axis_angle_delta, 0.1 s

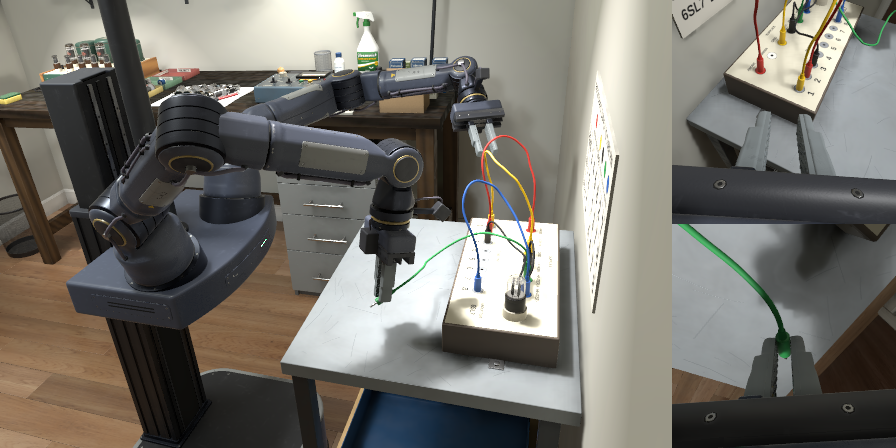R 534 -190 932, -9 -19 -98, 60 -79 10, 11. L 654 274 1016, 32 -77 -54, -92 -39 1, 22. Base. Camera 763 -962 1492, -32 82 -47, 94 32 -9

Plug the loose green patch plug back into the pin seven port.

right position: 1.9 2.9 1.7; rotation: 0.47 -0.83 -0.30 10.0; gripper: 0.0
left position: 0.0 0.0 0.0; rotation: 0.03 0.53 0.84 0.1
base: 0.0 0.0 0.0
